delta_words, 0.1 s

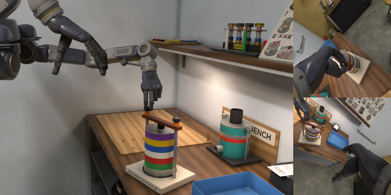R -171 114 757, 0 100 0, 99 0 17, 96, tips 15 -12 123, 21 106 124, 4 106 125, -13 107 122, -28 104 102. L 8 316 1144, 1 100 0, -14 0 99, 20, tips 16 -30 124, 23 -65 125, 5 -66 125, -10 -42 56, -22 -42 51. Base. Camera 589, 0 24 97, 100 -2 0

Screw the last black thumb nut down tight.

R right 0t500500500 L right 1 near 1 cw 15 close 15t499470487i498514495m500516493r500500500l501500500 B500500500
